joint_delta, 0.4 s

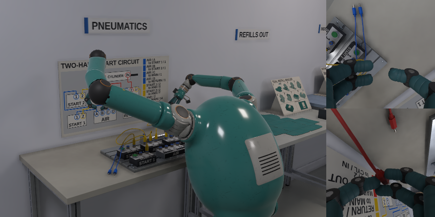R joints 113 72 -83 70 136 -66 -138, 651 -213 975, 18 62 -76, -90 41 12, 0, tips 0 -9 130, 12 13 132, -12 -1 127. L joints 155 98 -104 99 -64 108 73, 433 383 1101, -1 0 -100, 76 64 -1, 21, tips 0 20 130, 12 -18 130, -12 -18 131. Torso joints 393. Base. Camera -954 1145 1489, 75 -62 -24, -63 -78 2

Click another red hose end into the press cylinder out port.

R584556523522471463456500t500508495i500485493m500498498 L500500501500500501500499t500500500i500500500m500500500
